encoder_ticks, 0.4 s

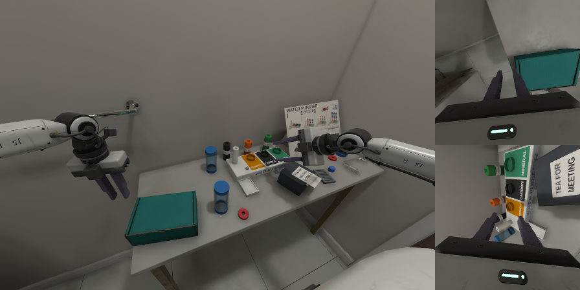R joints 109 104 -117 111 -95 33 -73, 493 -484 173, 76 14 -63, -65 22 -73, 61. L joints 104 19 -115 69 -70 77 28, 565 137 140, 0 0 -100, -28 -96 0, 30. Torso joints 395. Base. Camera 150 -37 561, 74 -34 -58, -42 -91 0
3292,3231,715,3315,964,2427,1215,61,3228,2269,742,2831,1248,2921,2366,30,395,0,0,2048

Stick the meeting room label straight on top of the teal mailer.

3337,3383,731,3249,1164,2554,760,61,3228,2269,742,2832,1248,2921,2366,30,395,0,0,2048
